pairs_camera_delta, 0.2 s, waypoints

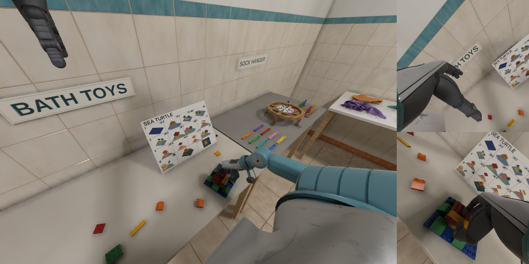R 137 229 656, -7 84 54, -80 -37 47, 10, tips 18 29 106, 18 64 108, 6 44 66. L -246 -136 231, 0 79 62, 63 48 -61, 96, tips 15 12 123, 21 -106 124, 4 -106 125. Base. Camera 634, 0 -79 -62

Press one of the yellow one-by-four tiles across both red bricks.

R: position x=+1 y=-6 z=-5 rotation rx=+2.5 ry=+1.2 rz=-1.6 grip=-7 thumb thumb_x=-1 thumb_y=+5 thumb_z=+0 index index_x=+0 index_y=-5 index_z=+0 middle middle_x=+0 middle_y=-1 middle_z=+9 | L: position x=+0 y=+0 z=+0
